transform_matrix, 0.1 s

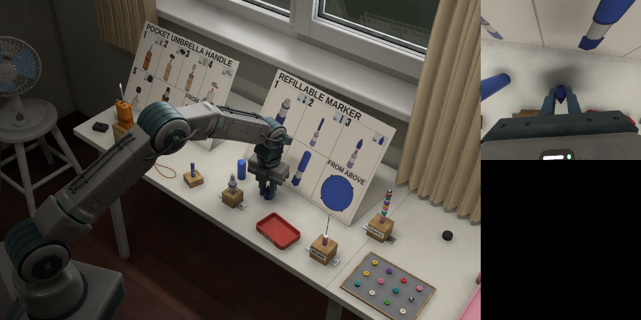R 580 -387 732, 1 0 -100, -28 -96 0, 20. Camera -590 -659 1887, 73 22 -65, 29 -96 0
matrix: 0.959 -0.284 0.005 0.580 -0.284 -0.959 -0.005 -0.387 0.006 0.003 -1.000 0.732; gripper: 0.020

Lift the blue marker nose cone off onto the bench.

matrix: 0.959 -0.284 0.005 0.580 -0.284 -0.959 -0.005 -0.387 0.006 0.003 -1.000 0.731; gripper: 0.040
